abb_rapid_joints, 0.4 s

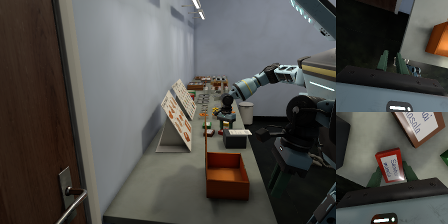R joints 111 79 -123 87 92 -60 -41, 395 -571 16, -1 0 -100, 74 -67 0, 54. L joints 141 79 -122 137 81 -76 56, 373 332 200, 26 -1 -96, -5 -100 0, 22. Torso joints 469. Base. Camera 558 873 552, 14 -95 -27, -99 -13 -4
T_ROB_R: MoveAbsJ [111.0,79.1,-122.9,87.0,92.3,-60.4,-40.8], vmax, fine, tool0;
T_ROB_R: g_MoveTo 54.2;
T_ROB_L: MoveAbsJ [140.6,78.8,-122.2,137.2,81.2,-76.4,55.8], vmax, fine, tool0;
T_ROB_L: g_MoveTo 22.4;
Set_torso [469.5];
Set_base [0.0,0.0,0.0];

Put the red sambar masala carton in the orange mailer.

T_ROB_R: MoveAbsJ [118.4,84.8,-116.0,95.9,89.1,-74.7,-32.6], vmax, fine, tool0;
T_ROB_R: g_MoveTo 50.7;
T_ROB_L: MoveAbsJ [140.5,78.8,-122.3,137.1,81.2,-76.4,55.8], vmax, fine, tool0;
Set_base [0.0,-0.1,0.0];
